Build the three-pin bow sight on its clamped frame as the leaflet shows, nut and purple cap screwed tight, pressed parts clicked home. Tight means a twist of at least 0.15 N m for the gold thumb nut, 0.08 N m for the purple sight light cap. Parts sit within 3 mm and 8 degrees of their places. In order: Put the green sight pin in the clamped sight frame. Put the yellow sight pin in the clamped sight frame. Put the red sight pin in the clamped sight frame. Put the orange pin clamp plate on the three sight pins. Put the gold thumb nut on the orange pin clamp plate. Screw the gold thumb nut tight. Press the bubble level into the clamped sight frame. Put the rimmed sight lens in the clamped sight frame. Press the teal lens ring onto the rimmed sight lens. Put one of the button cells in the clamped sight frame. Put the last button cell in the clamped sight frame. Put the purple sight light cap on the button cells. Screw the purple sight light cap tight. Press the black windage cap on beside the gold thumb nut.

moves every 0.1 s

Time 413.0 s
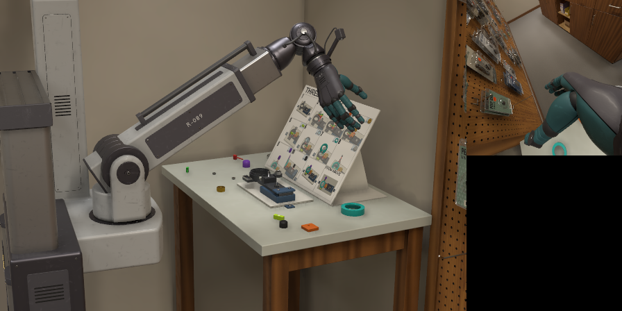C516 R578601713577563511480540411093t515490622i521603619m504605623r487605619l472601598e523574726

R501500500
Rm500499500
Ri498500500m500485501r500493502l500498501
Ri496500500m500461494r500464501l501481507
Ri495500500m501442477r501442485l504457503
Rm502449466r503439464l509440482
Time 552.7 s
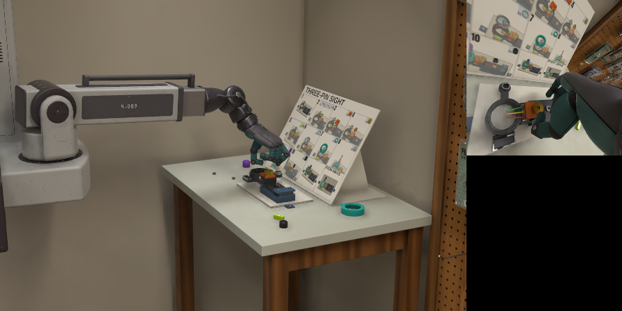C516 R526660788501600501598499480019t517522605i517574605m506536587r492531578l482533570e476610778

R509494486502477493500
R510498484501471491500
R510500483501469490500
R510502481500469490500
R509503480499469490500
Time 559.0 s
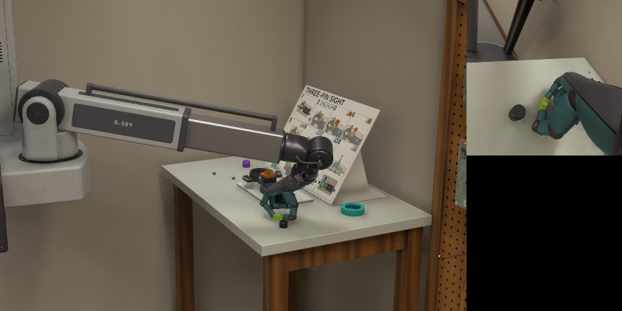C516 R530682735500600500419500558008t517527604i518567605m507533577r492529569l484530560e530628722

R501487502500503499500m500499496r500499496l500500498
R501481507501510497500m500499496r500500496l500500498
R502480514502519494500
R503482519503526492500t500508496m500500497r500500497
R504485522504530491500
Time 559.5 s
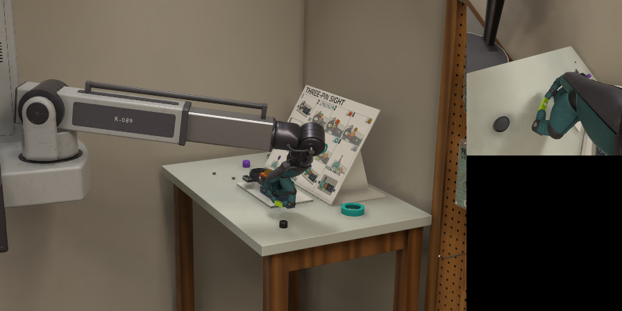C516 R532673741509600501437505577008t518527605i518567605m507532572r492528565l483531557e523619721

R504488522506532492500
R504489523507532492500
R504490523508532493500
R503490524509532494500
R504491524510532495500
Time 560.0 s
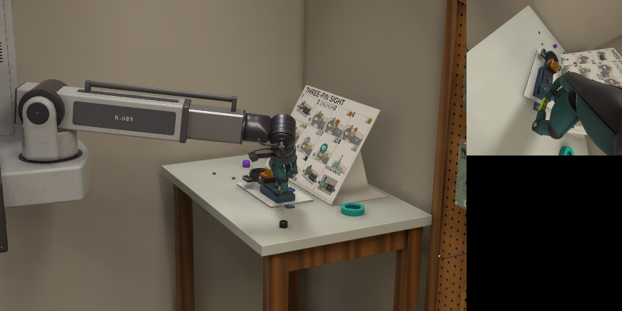C516 R534667752521598503486500599008t517527605i518567605m507532571r492528565l483531556e504615724

R504492524510531496500
R504492524511531497500
R503492524511532498500
R502493524511532500500
R502493525511532502500
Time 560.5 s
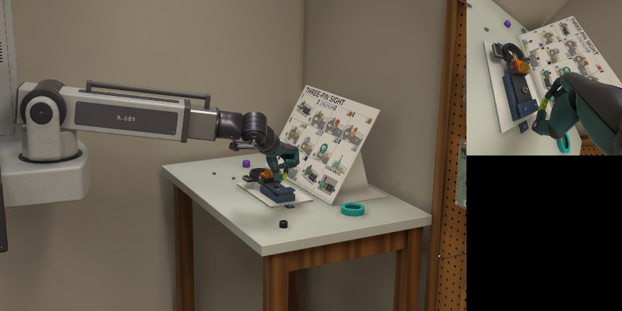C516 R536662766528596506549480585008t517527605i518567605m507532571r492528565l483531556e487616735

R501493524511532503500
R500494523510532504500
R498495523509532505500
R496495523509532505500
R494496522508533505500
